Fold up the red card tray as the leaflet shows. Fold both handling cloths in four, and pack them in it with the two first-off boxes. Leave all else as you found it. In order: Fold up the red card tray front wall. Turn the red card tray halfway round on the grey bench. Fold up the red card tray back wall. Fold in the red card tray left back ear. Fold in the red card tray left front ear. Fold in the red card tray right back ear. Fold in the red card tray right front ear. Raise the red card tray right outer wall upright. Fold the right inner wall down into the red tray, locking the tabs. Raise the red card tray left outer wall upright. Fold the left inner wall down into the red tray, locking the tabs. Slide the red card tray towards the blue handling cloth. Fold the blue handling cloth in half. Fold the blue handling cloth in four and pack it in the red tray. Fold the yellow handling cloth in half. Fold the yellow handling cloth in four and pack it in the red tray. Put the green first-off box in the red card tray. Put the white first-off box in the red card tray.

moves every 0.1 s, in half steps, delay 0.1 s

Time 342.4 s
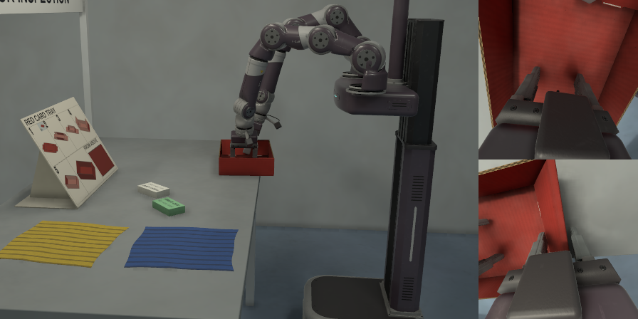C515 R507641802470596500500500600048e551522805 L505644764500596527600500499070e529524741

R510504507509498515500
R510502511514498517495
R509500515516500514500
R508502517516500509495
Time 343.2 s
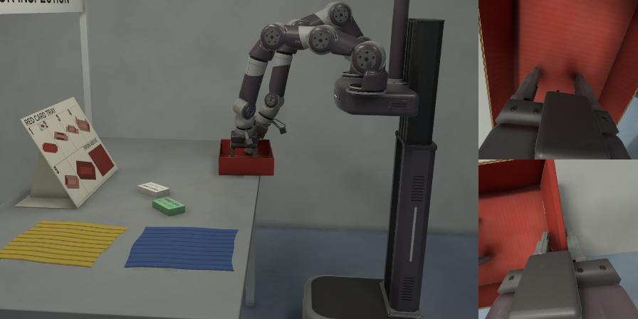C515 R508640805457589512499487599033e555523801 L505644764500596527600500500070e529524741

R507506510503500497495
hold
hold
hold
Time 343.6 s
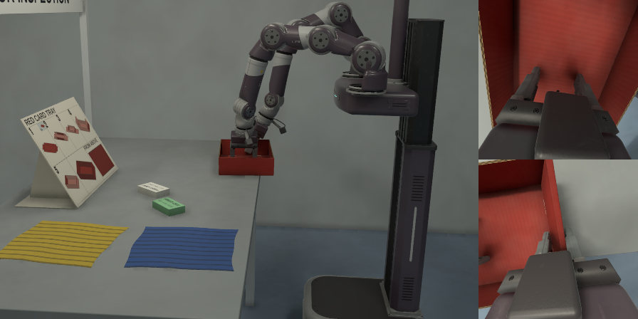C515 R508640805457590511499487599030e555523802 L505644764500596527600500500070e529524741

R507506508505500498493
hold
R506508507505500498493
hold
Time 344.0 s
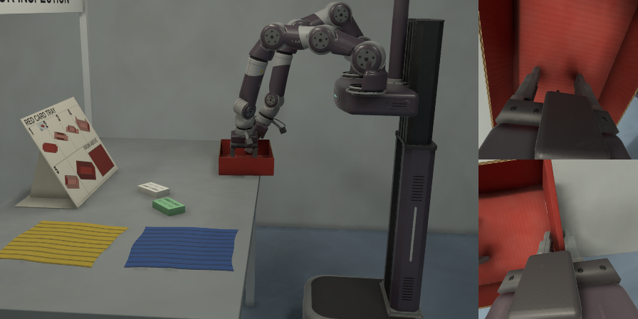C515 R509640806457589512499487599023e555523802 L505644764500596527600500499070e529524741

R507508503505500498493
hold
R506508501503500497493
hold
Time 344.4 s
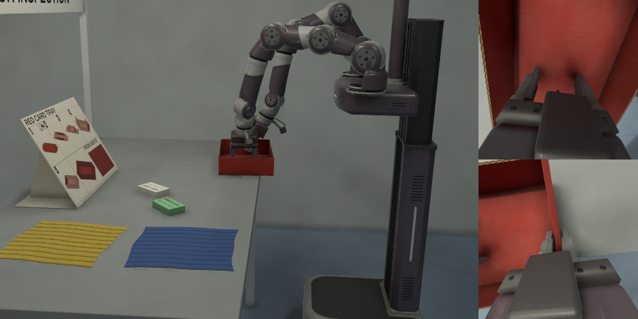C515 R509640806457589512499486599016e555523802 L505644764500597526600500499070e529524741

hold
hold
R506508501505500498494 L502494501
L500470504500498500500
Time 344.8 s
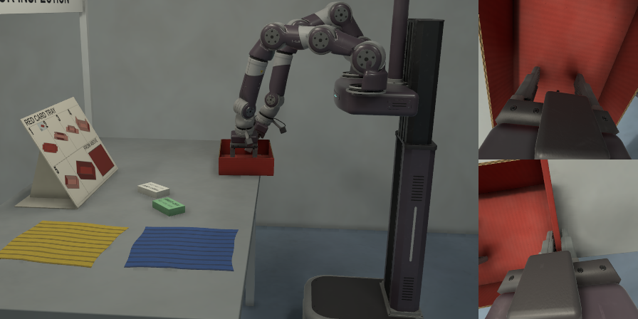C515 R509640806457590511499487599016e555523802 L505644764501597526600500499070e529524741

L492448518502498501500
L488444525504498502500
R506508501 L492464518
hold
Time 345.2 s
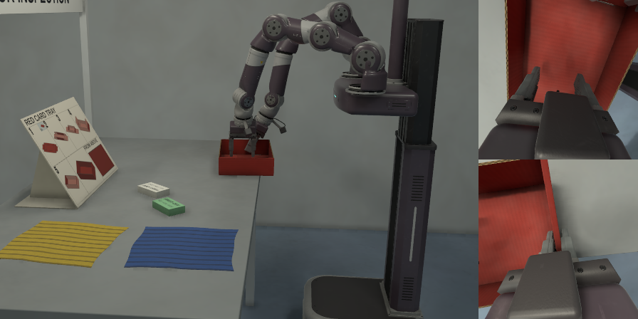C515 R509640806457590511499488599016e555523803 L503635768499596527600500501070e531517742

hold
hold
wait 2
L503498499
L504496500
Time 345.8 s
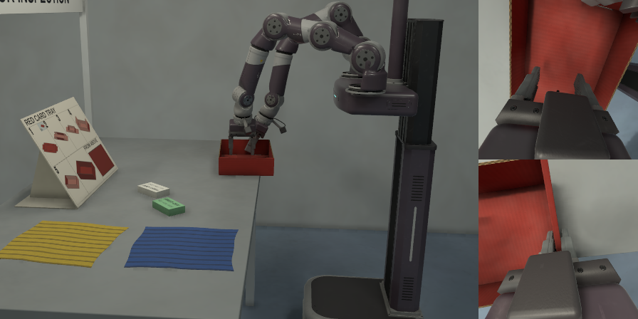C515 R509640806457590511499488599016e555522803 L503634768500596527600500501070e532516742

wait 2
L501500498
hold
L495486511503500499460
L482464536504500500460
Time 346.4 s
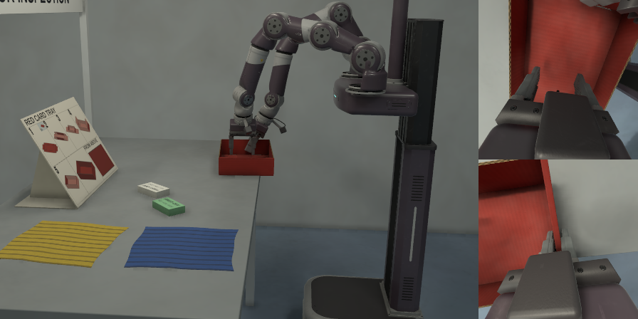C515 R509640806457590511499488599016e555522803 L503634768500596527600500501070e532516742

L472448556504500500460
L474450563504500500470
L473462569
L478480578
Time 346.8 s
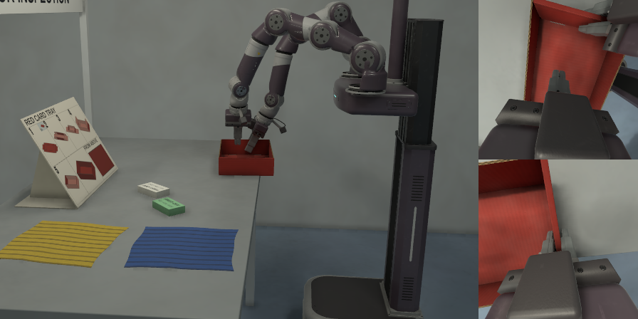C515 R509640806457590511499488599016e555522802 L498625778500595530600500501000e534512746

L481494581
L483502576
L486502570
L488500560504500502500
